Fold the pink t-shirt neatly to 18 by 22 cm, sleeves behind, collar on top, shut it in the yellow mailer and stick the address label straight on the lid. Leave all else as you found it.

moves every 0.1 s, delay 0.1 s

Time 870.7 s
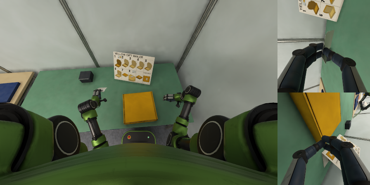C562 R556686329420557518444418513000t500495644i512504646m488505646e555656244 L416673341492535593503594465000t500506643i512493646m488493646e455652218 E500562

R493501501500498499500 L525510520497500500500
R492501501500498499500 L530510520
R490501501500497499500 L533509518497500500500
R489501501500497499500 L536507513
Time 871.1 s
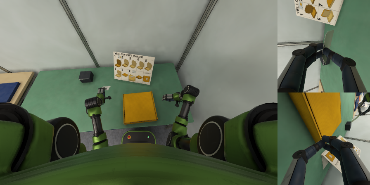C562 R554686330420558517443419512000t500495644i512504646m488505646e555656244 L424676347492538592503593463000t500506643i512493646m488493646e450653219 E500562

R488502502500497499500 L538505509498500500500
R488502502500497499500 L540504504498500500500
R488502502500496499500 L542502501
R488502502500496499500 L545502500498500499500
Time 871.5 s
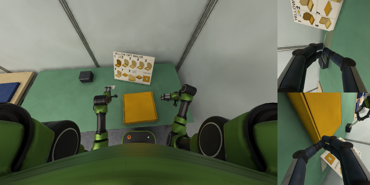C562 R551687330421559514442419510000t500495644i512504646m488505646e555656245 L436678350491540591503592460000t500506643i512493646m488493646e445653221 E500562

R488502502500496499500 L547501498
R488502502500497499500 L549501497498500499500
R488501502500497499500 L550501495
R488501502500497499500 L550501493498500500500
